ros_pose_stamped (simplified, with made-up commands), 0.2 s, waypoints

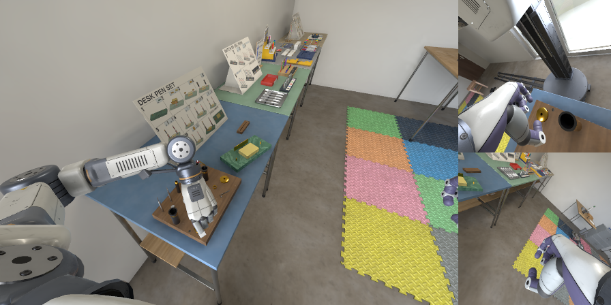R 470 -300 1012, 0 1 -100, 100 1 0, 11, tips 18 28 107, 18 66 108, 6 43 74, -10 40 66, -21 39 59. L 333 214 839, 1 0 -100, 68 74 0, 26, tips 16 -19 106, 16 -76 108, 7 -43 74, -10 -40 66, -21 -39 59. Head 22 42. Camera 127 32 1350, 68 28 -67, 38 -92 0
right_pose: {position: {x: 0.4696, y: -0.3002, z: 1.0117}, orientation: {x: -0.705, y: -0.709, z: -0.001, w: 0.003}}
right_gripper: {position: 0.0113}
right_thumb: {thumb_x: 0.0176, thumb_y: 0.0283, thumb_z: 0.1065}
right_index: {index_x: 0.0176, index_y: 0.0659, index_z: 0.1080}
right_middle: {middle_x: 0.0061, middle_y: 0.0434, middle_z: 0.0739}
right_ring: {ring_x: -0.0097, ring_y: 0.0405, ring_z: 0.0658}
right_little: {little_x: -0.0212, little_y: 0.0389, little_z: 0.0594}
left_pose: {position: {x: 0.3334, y: 0.2138, z: 0.8391}, orientation: {x: 0.363, y: 0.932, z: 0.001, w: 0.003}}
left_gripper: {position: 0.0260}
left_thumb: {thumb_x: 0.0163, thumb_y: -0.0186, thumb_z: 0.1065}
left_index: {index_x: 0.0162, index_y: -0.0758, index_z: 0.1076}
left_middle: {middle_x: 0.0065, middle_y: -0.0434, middle_z: 0.0739}
left_ring: {ring_x: -0.0100, ring_y: -0.0399, ring_z: 0.0658}
left_little: {little_x: -0.0213, little_y: -0.0389, little_z: 0.0594}
head: {pan: 0.391, tilt: 0.740}

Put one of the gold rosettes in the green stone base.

right_pose: {position: {x: 0.4697, y: -0.3001, z: 1.0117}, orientation: {x: -0.706, y: -0.709, z: -0.001, w: 0.003}}
right_gripper: {position: 0.0118}
right_thumb: {thumb_x: 0.0177, thumb_y: 0.0283, thumb_z: 0.1066}
right_index: {index_x: 0.0175, index_y: 0.0660, index_z: 0.1080}
right_middle: {middle_x: 0.0061, middle_y: 0.0435, middle_z: 0.0741}
right_ring: {ring_x: -0.0097, ring_y: 0.0405, ring_z: 0.0656}
right_little: {little_x: -0.0207, little_y: 0.0391, little_z: 0.0589}
left_pose: {position: {x: 0.3314, y: 0.2130, z: 0.8371}, orientation: {x: 0.375, y: 0.927, z: -0.002, w: 0.000}}
left_gripper: {position: 0.0261}
left_thumb: {thumb_x: 0.0166, thumb_y: -0.0179, thumb_z: 0.1069}
left_index: {index_x: 0.0161, index_y: -0.0763, index_z: 0.1077}
left_middle: {middle_x: 0.0065, middle_y: -0.0434, middle_z: 0.0740}
left_ring: {ring_x: -0.0101, ring_y: -0.0399, ring_z: 0.0651}
left_little: {little_x: -0.0210, little_y: -0.0389, little_z: 0.0595}
head: {pan: 0.390, tilt: 0.740}
